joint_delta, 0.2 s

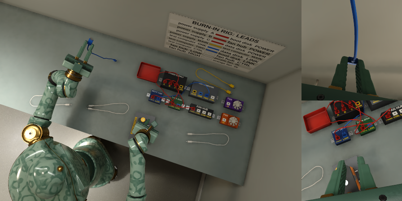R joints 139 20 -100 76 127 -81 52, 651 -42 274, 50 28 -82, 49 -87 0, 22. L joints 103 43 -37 112 149 99 -16, 598 345 528, 85 38 36, -52 74 43, 16. Torso joints 193. Base. Camera 604 -99 1272, 11 15 -98, 84 -54 1

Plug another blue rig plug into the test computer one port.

L507476484487504488517484 B501500518
